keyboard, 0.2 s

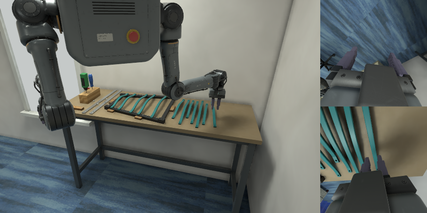R 358 553 1174, 0 100 1, 99 0 -17, 23. L -549 508 924, 0 100 0, 93 0 38, 94. Base. Camera 641, 0 42 91, 100 0 0

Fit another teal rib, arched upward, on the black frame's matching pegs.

R> d6 f15 w34
